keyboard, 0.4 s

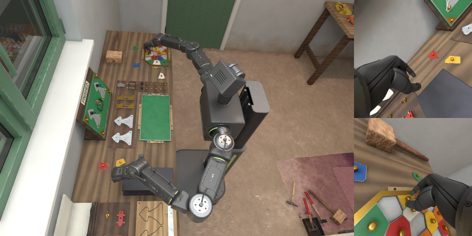R -94 1213 1460, -3 100 3, -79 -4 62, 8, tips 12 25 105, 12 55 106, 6 37 57, -8 33 51, -18 33 46. L -148 1110 412, 0 100 0, 99 0 -14, 10, tips 13 -24 105, 13 -56 105, 5 -36 62, -8 -34 56, -18 -33 50. Base. Camera 1251, 9 81 57, 99 -11 0

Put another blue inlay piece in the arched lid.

R> d23 r17 w11 k1 q2 l1 index 0 -1 -1 middle 0 -1 3 ring -1 1 3 little 0 0 2
